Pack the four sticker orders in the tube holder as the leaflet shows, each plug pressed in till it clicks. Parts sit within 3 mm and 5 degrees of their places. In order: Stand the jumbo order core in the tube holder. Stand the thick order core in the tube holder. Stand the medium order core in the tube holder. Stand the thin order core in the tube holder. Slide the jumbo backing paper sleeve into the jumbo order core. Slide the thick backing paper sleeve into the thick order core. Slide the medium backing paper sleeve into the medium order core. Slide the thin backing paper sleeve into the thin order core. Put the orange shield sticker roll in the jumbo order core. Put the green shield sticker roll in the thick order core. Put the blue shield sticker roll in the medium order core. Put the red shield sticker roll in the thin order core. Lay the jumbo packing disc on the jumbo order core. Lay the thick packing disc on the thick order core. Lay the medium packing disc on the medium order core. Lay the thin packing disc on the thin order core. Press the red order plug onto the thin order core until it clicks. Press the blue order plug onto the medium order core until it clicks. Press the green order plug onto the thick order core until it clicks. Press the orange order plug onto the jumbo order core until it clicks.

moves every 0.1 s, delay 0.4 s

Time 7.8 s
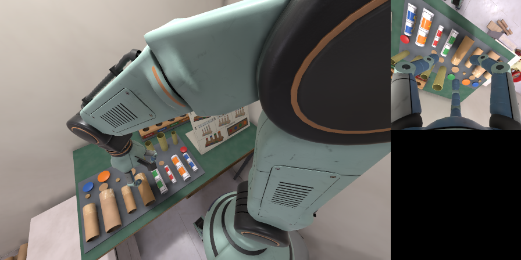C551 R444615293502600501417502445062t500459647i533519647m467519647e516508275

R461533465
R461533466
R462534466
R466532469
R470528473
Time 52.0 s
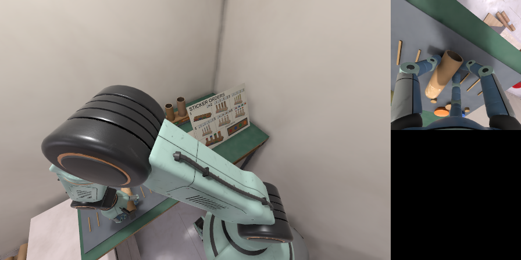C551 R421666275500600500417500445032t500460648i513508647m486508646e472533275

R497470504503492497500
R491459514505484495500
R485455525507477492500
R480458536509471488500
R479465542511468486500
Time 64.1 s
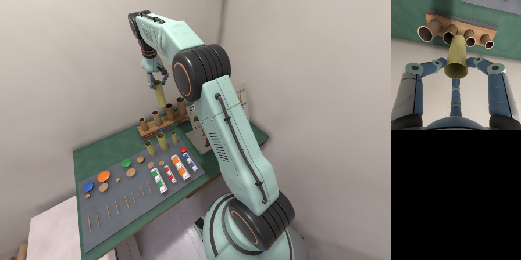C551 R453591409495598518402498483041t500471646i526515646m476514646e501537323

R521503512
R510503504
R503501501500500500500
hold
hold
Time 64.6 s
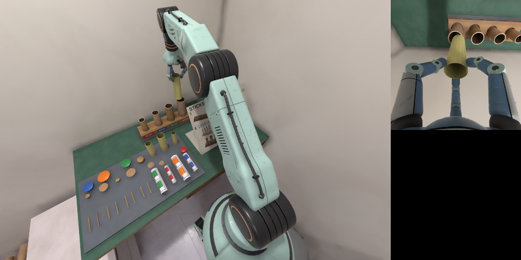C551 R471591421497598518400499494041t500471646i526515646m476514646e507541330

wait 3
R501504501499500500500t500510496i488491494
R502508501
R502508501499500500500
R501506500t500513495i485490493m513492494
R500506500t500515494i482489492m516490493
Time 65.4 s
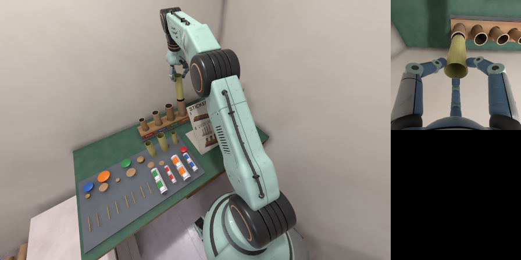C551 R473592422498598518400499494041t500471646i526515646m476514646e508541331

R500507500t500516494i481488491m517490492
R500509500m517489492
R500512500
R500519500
R499527501
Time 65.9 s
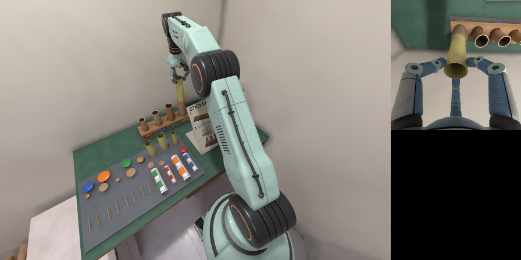C551 R473596422498599517400499494041t500471646i526515645m477513646e508541331

R499534501
R500538500
R500539500
R500538500
R500531500
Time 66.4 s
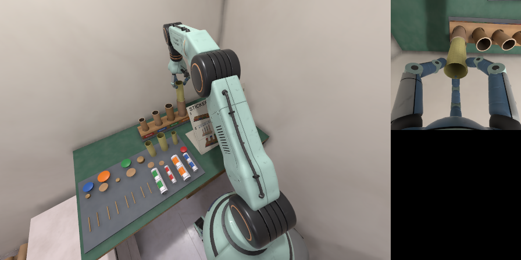C551 R473607422498599517400499494041t500471646i526515645m477513646e508541331

R500523500
R500512500
hold
R500500500
hold
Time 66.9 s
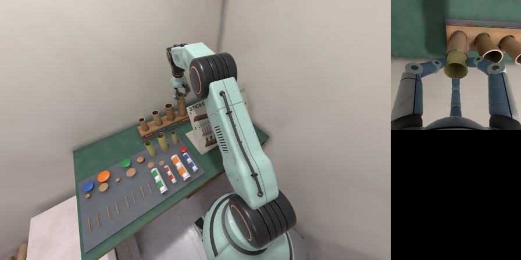C551 R473626422498599517400499494041t500471646i526515645m477513646e507544333

Rt500512496i486491494m513492495
Rt500504499i495497499m505497499
Rt500499500i501500500m499500500
Rt500497500i503501500m497501500
Rt500496500i503502500m496502500
hold
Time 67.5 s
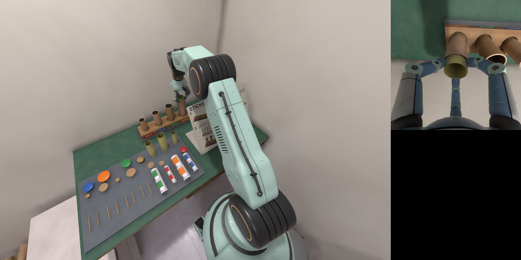C551 R473628422497599517400498494041t500470646i526515645m476513646e507544333

Rm497502500
Rt500499500i501501500m497502500
Rt500499500m497502500
Rt500498500i502501500
Ri501501500
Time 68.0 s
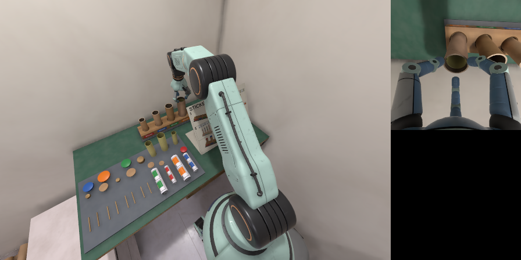C551 R473628422498599517400499494050t500466646i529517646m472515646e507544333

Ri501501501m499501500
hold
R500498500m501500500
R499486498t500504499i495497499m506497499
R498473493500499500500t500500501i499499500m500500501
R493469478499497500500t500505499i493496498m506497498
R488472462498495500500t500499501i502501501m498501501
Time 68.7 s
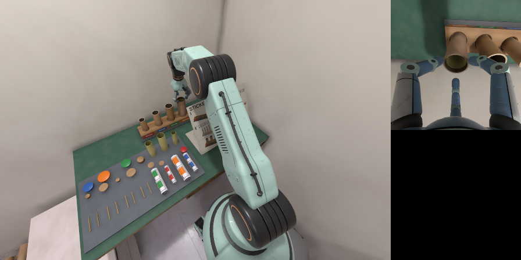C551 R473627422498599517400499494056t500464646i531518647m469518646e507544333

R484481450498493500500
R481490445498492500500m497502501
R481497444497491500500t500499500
R481502444497491499500
R481507444497491499500
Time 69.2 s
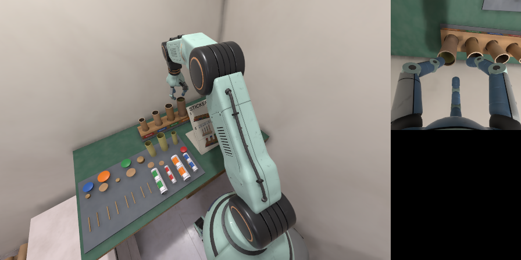C551 R468614407496599516401498487051t500466647i529517647m471517646e508531321

R481511444497491500500
R481515445497491500500
R482519449497492500500
R485524456497494500500
R488527465498495500500
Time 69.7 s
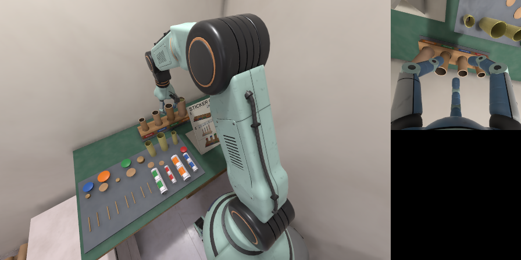C551 R458616377494599511404498470054t500465647i530518647m470518647e508519304

R492524478
R496519489
R499511496
hold
hold
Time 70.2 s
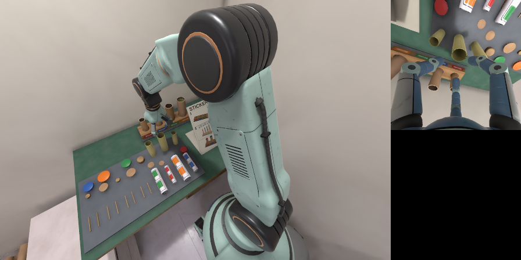C551 R451627356494600508408498461054t500465647i530518647m470518647e506517298

hold
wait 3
R500510502
R501520503
R500522503
R499518502
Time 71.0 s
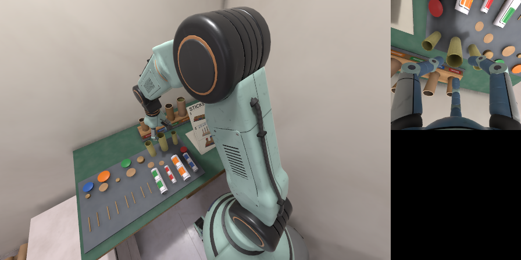C551 R450631354494600507408497461054t500465647i530518647m470518647e505518299

R500510501
R500503500
R500500500
hold
Rt500505500i495497500m504497500
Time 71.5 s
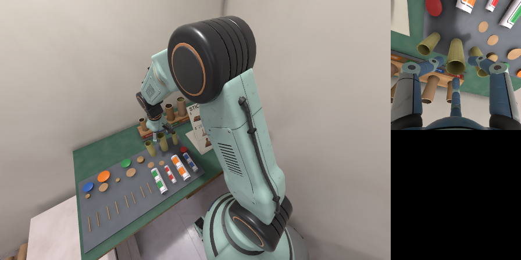C551 R450639355494600507408497461054t500465647i530518647m470518647e502521302

hold
Rt500505500i495497500m504497500
Rt500505500i495497500m504498500
Rt500501500i498499499m501500500
Rt500508498i489494496m510494497
Rt500516494i480488490m519489491
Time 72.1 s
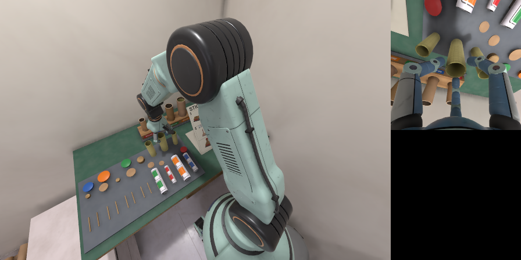C551 R450640355494600507408497461046t500469647i527516647m473515647e501522303

Rt500521490i475485486m525486486
R500498500t500516493i482488491m518490491
R500487500t500513495i484489492m516491493
R500475500m515491493
R500462503
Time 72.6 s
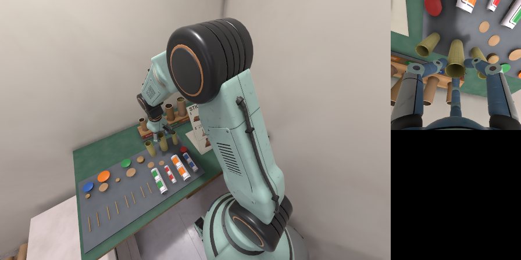C551 R450640355494600507408497461035t500473646i521513646m478512646e501522303

R501454507499502500500
R502451516499503500500t500514494m516490492
R502453526500504500500t500515494i482488491m517490492
R502458537500505500500
R503465544500505500500
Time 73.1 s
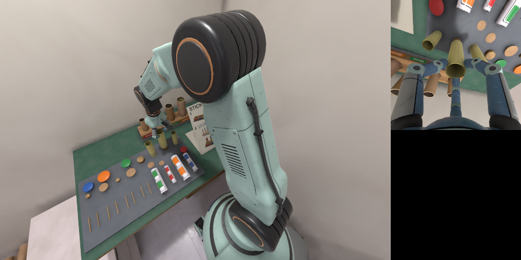C551 R450627356494600507408497461035t500474646i521513646m478513645e506517298

R503473550500505500500t500514494i483488492
R504479553500505500500
R504486555500504500500
R504491556501504500500i484489492m515490493
R503496552501504499500
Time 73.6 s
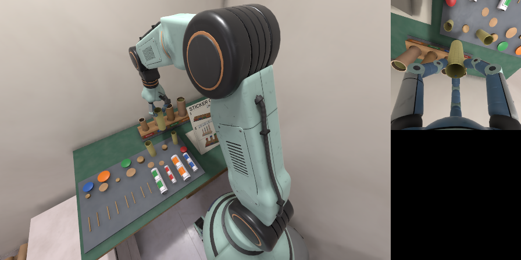C551 R452604374494600507405496469035t500474646i521513646m478512645e507520305

R503501545
R502505533501501500500
R501507522
R501504511
R500502503
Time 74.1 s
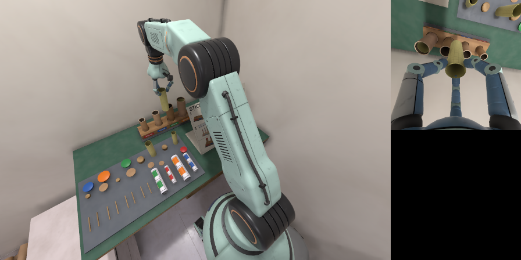C551 R454598402495600507403497476035t500474646i522513646m478512645e501538325

hold
hold
hold
hold
hold
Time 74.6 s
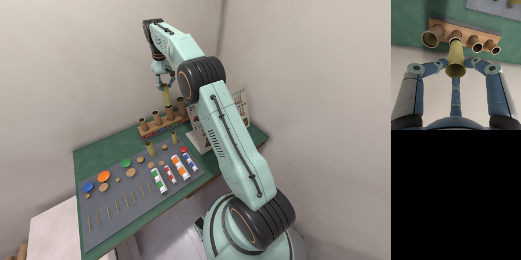C551 R454600410495600508403497476035t500474646i522513646m478512645e500544330

R501502501i485489492m514491493
R502505502500501499500
R501506502
R500506501500500499500
R500506500
R500507499
R500509499
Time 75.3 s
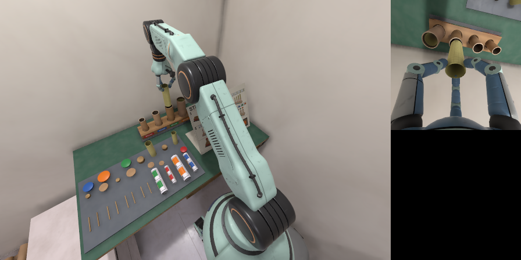C551 R455601411496600508403498477035t500474646i522513646m478512645e499545330

R500512500
R500518501
R500525500
R499531500
R499534500
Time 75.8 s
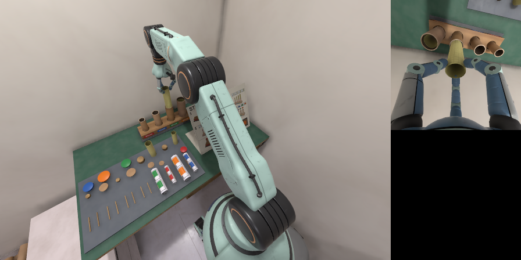C551 R455605411496600508403498477035t500474646i522513646m478512645e499544330

R500535501i485488492m514490493
R500534501
R500528500
R500520500
R500511500
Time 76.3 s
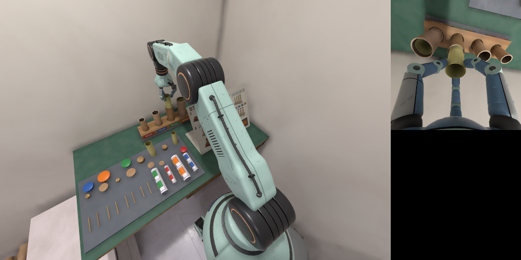C551 R455621411496600508403498477035t500474646i522513646m478512645e499546331

hold
R500501500t500515493m515489492
Rt500516493i484487492m516489492
Rt500512495i488490494m512492494
Rt500504499i496497499m504497499
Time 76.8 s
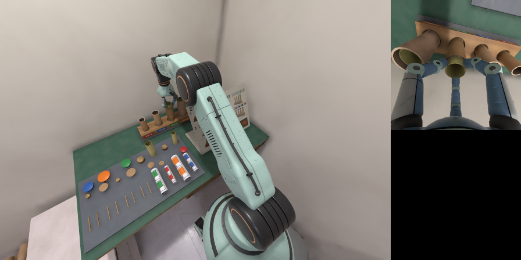C551 R455632411496600508403498477035t500473646i522512646m478512645e498548332

Rt500499500i501501500m499501500
Rt500497500i503502500m497502500
Rt500496500i504502500m496502500
hold
Rt500499500
Ri503502501
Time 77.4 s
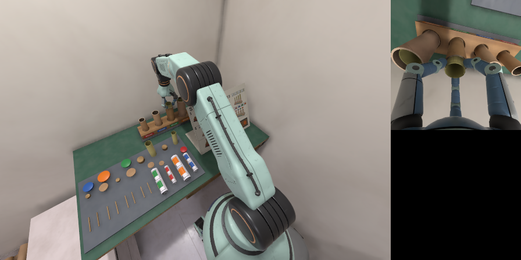C551 R455632411496600508403498477037t500472646i522512646m477512646e498548332

Ri504502501m499501500
Rm499502500
Rt500499500
Rm499502501
Ri501501501m499501501
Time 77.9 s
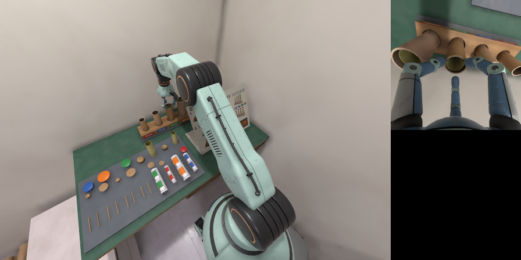C551 R455632411496600508403498477044t500468646i525514646m474514646e498548332

R500498499i499500500
R499490496t500504499i494497498m505497498
R497483490500499500500t500499500i499500500m501500500
R492486473499496500500t500500501
R487493456499494500500t500499501m498501501
R483499445499492500500
R482502441499491499500
